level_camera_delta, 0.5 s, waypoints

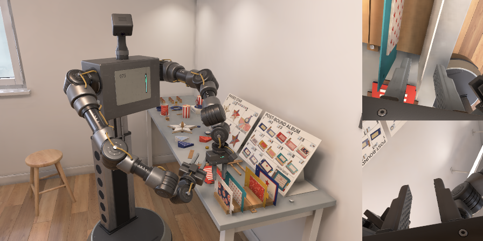R 96 562 1058, 44 -34 83, -89 -25 37, 32. L 171 619 1000, 3 100 1, -96 3 -29, 32. Base. Camera 731, 0 34 94, 100 -1 0

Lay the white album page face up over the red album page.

R500500501 L500502500500499501468 B500500500
